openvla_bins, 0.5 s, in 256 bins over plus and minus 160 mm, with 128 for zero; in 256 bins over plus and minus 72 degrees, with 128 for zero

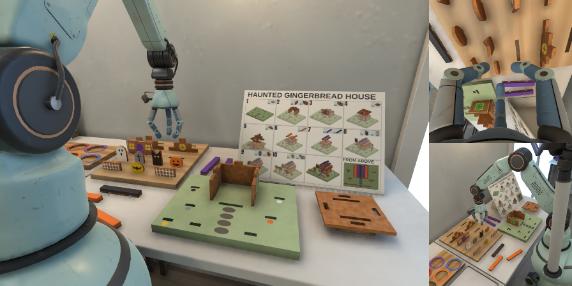R -163 -34 805, 1 96 29, 85 -16 50, 44, tips 0 -30 146, 26 14 146, -26 15 146. Base. Camera 373, -2 -94 -34

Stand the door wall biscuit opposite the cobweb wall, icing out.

55 114 177 125 75 113 79 128 128 128 128 128 128 128 128 128 128 128 128
